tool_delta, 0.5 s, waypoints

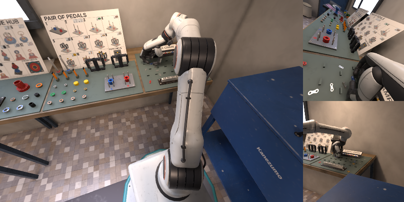R -10 513 726, -5 100 -4, -96 -3 28, 10, tips 24 44 154, 25 88 156, 9 62 105, -14 57 93, -30 55 84. Base. Camera 510, -1 78 62, 100 1 0

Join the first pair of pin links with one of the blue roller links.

R500500499500500500493t500505500i501494500m500500500r500500500l501500500 B500500500
